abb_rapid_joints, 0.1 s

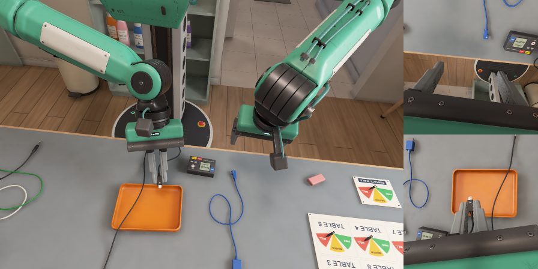R joints 92 -5 -104 75 -113 64 -111, 654 194 85, 46 16 -87, 34 -94 1, 10. L joints 108 58 -117 95 108 -91 33, 546 394 123, -29 0 -96, 0 -100 0, 90. Torso joints 582. Camera 929 300 569, -65 -5 -76, -16 98 7
T_ROB_R: MoveAbsJ [92.0,-5.5,-104.0,74.6,-112.8,64.0,-110.9], vmax, fine, tool0;
T_ROB_R: g_MoveTo 9.9;
T_ROB_L: MoveAbsJ [107.9,57.6,-117.3,94.8,108.0,-91.2,33.0], vmax, fine, tool0;
T_ROB_L: g_MoveTo 89.7;
Set_torso [582.1];

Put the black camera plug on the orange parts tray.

T_ROB_R: MoveAbsJ [88.5,-8.0,-103.8,63.3,-108.4,61.8,-120.5], vmax, fine, tool0;
T_ROB_R: g_MoveTo 0.0;
T_ROB_L: MoveAbsJ [108.9,59.6,-116.9,94.0,107.4,-93.6,30.7], vmax, fine, tool0;
